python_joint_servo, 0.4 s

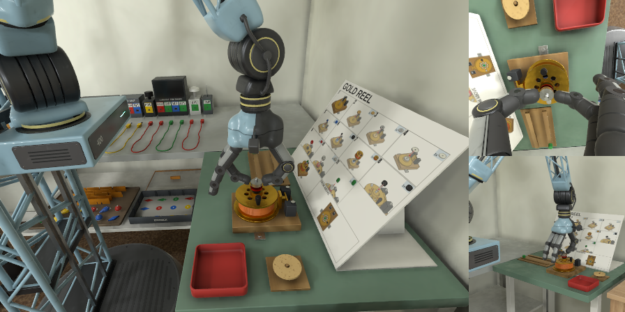R joints 53 31 38 126 -36 33 -152, 540 -180 95, 1 -1 -100, -96 28 -1, 24, tips 0 -25 158, 30 95 176, 0 23 160, -30 96 176. Torso joints 485. Camera 444 -643 420, 9 88 -47, 99 -12 -4
arm.servo_j([0.916, 0.537, 0.660, 2.205, -0.621, 0.576, -2.647])
arm.gripper.move(0.024)
arm.move_thumb(0.000, -0.025, 0.158)
arm.move_index(0.030, 0.095, 0.176)
arm.move_middle(0.000, 0.023, 0.160)
arm.move_ring(-0.030, 0.096, 0.176)
torso.move(0.485)

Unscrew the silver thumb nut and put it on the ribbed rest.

arm.servo_j([0.789, 0.494, 0.504, 2.207, -0.470, 0.530, -2.145])
arm.move_thumb(0.000, -0.026, 0.158)
arm.move_index(0.030, 0.116, 0.164)
arm.move_ring(-0.030, 0.118, 0.162)
